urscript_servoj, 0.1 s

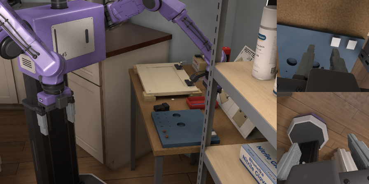R joints 166 28 5 140 118 44 -149, 340 -250 981, 0 0 -100, -1 -100 0, 94. L joints 121 -4 -21 83 42 -52 34, 556 351 895, -1 0 -100, 76 -65 0, 33. Torso joints 785. Base. Camera 1145 -757 1548, -60 67 -44, 74 67 1
servoj([2.8912, 0.4929, 0.0859, 2.4485, 2.0528, 0.7698, -2.6012]) # right
rq_move(0) # right
servoj([2.1131, -0.0633, -0.3668, 1.4488, 0.7416, -0.9016, 0.5853]) # left
rq_move(166) # left
set_torso([0.785])
set_base([0.000, 0.000, 0.0000])

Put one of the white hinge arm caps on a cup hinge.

servoj([2.8900, 0.4933, 0.0867, 2.4474, 2.0533, 0.7706, -2.6020]) # right
servoj([1.9624, -0.1198, -0.3390, 1.1998, 0.7546, -0.9948, 0.7700]) # left
set_base([0.000, 0.000, 0.0002])
